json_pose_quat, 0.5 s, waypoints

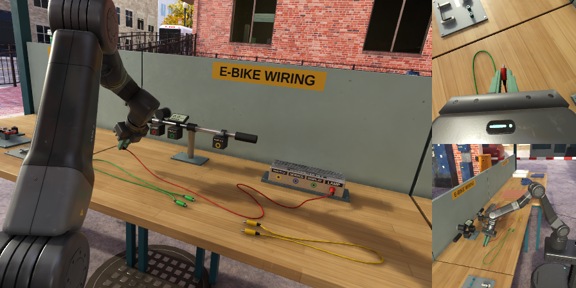R 622 315 877, 20 59 -78, 95 -32 0, 11. Base. Camera -145 -336 1208, 90 33 -30, 37 -93 9
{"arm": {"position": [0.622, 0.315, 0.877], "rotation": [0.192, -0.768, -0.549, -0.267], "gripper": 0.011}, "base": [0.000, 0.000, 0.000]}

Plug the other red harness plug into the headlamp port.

{"arm": {"position": [0.632, 0.303, 0.895], "rotation": [0.141, -0.856, -0.399, -0.297], "gripper": 0.000}}
